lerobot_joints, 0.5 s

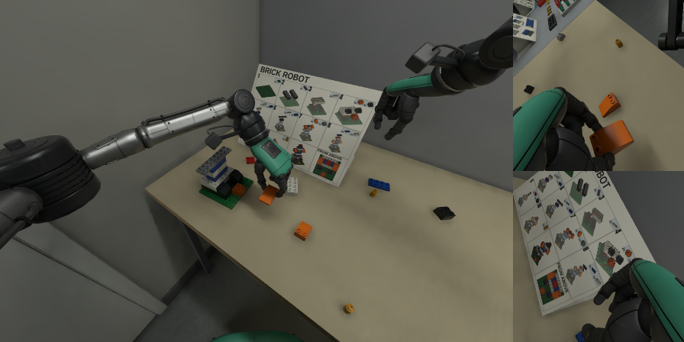R joints 99 79 -79 115 78 -72 32, 494 -307 244, 0 0 -100, 100 10 -1, 15, tips 15 26 124, 15 68 126, 6 44 75, -10 40 66, -21 39 60. L joints 82 17 -82 75 113 -80 -75, 443 -54 98, -1 -1 -100, 62 78 -2, 14, tips 15 -26 124, 15 -67 125, 7 -45 63, -10 -42 56, -22 -42 51. Torso joints 280. Base. Head -2 40. Camera 123 -2 487, 71 -3 -70, -4 -100 0
{"right_j1.pos": 99.2, "right_j2.pos": 78.7, "right_j3.pos": -79.3, "right_j4.pos": 115.0, "right_j5.pos": 77.9, "right_j6.pos": -71.6, "right_j7.pos": 32.5, "right_grip.pos": 16, "right_thumb_x.pos": 15.0, "right_thumb_y.pos": 25.8, "right_thumb_z.pos": 124.4, "right_index_x.pos": 14.8, "right_index_y.pos": 67.8, "right_index_z.pos": 125.6, "right_middle_x.pos": 6.3, "right_middle_y.pos": 43.6, "right_middle_z.pos": 74.6, "right_ring_x.pos": -9.6, "right_ring_y.pos": 40.1, "right_ring_z.pos": 65.8, "right_little_x.pos": -21.1, "right_little_y.pos": 39.4, "right_little_z.pos": 59.7, "left_j1.pos": 82.3, "left_j2.pos": 17.1, "left_j3.pos": -81.5, "left_j4.pos": 74.9, "left_j5.pos": 113.3, "left_j6.pos": -79.8, "left_j7.pos": -74.6, "left_grip.pos": 15, "left_thumb_x.pos": 15.3, "left_thumb_y.pos": -26.3, "left_thumb_z.pos": 123.7, "left_index_x.pos": 14.8, "left_index_y.pos": -66.8, "left_index_z.pos": 125.1, "left_middle_x.pos": 6.6, "left_middle_y.pos": -44.6, "left_middle_z.pos": 62.9, "left_ring_x.pos": -10.4, "left_ring_y.pos": -42.1, "left_ring_z.pos": 56.0, "left_little_x.pos": -21.8, "left_little_y.pos": -41.5, "left_little_z.pos": 51.2, "t1.pos": 279.8, "forward.pos": 0.0, "left.pos": 0.0, "turn_left.pos": 0.0, "pan.pos": -2.1, "tilt.pos": 39.8}

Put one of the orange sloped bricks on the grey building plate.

{"right_j1.pos": 99.2, "right_j2.pos": 78.7, "right_j3.pos": -79.3, "right_j4.pos": 115.0, "right_j5.pos": 77.8, "right_j6.pos": -71.5, "right_j7.pos": 32.5, "right_grip.pos": 16, "right_thumb_x.pos": 15.0, "right_thumb_y.pos": 25.5, "right_thumb_z.pos": 124.4, "right_index_x.pos": 14.6, "right_index_y.pos": 68.1, "right_index_z.pos": 125.6, "right_middle_x.pos": 6.2, "right_middle_y.pos": 43.5, "right_middle_z.pos": 75.1, "right_ring_x.pos": -9.7, "right_ring_y.pos": 40.9, "right_ring_z.pos": 66.2, "right_little_x.pos": -20.9, "right_little_y.pos": 39.4, "right_little_z.pos": 60.2, "left_j1.pos": 82.4, "left_j2.pos": 17.0, "left_j3.pos": -81.6, "left_j4.pos": 74.8, "left_j5.pos": 113.3, "left_j6.pos": -79.8, "left_j7.pos": -74.7, "left_grip.pos": 0, "left_thumb_x.pos": 16.3, "left_thumb_y.pos": -49.4, "left_thumb_z.pos": 116.7, "left_index_x.pos": 18.8, "left_index_y.pos": -44.3, "left_index_z.pos": 117.8, "left_middle_x.pos": 6.6, "left_middle_y.pos": -44.6, "left_middle_z.pos": 62.8, "left_ring_x.pos": -10.6, "left_ring_y.pos": -42.4, "left_ring_z.pos": 55.6, "left_little_x.pos": -21.1, "left_little_y.pos": -40.6, "left_little_z.pos": 52.0, "t1.pos": 279.8, "forward.pos": 1.3, "left.pos": 0.1, "turn_left.pos": 2.2, "pan.pos": -2.1, "tilt.pos": 39.8}
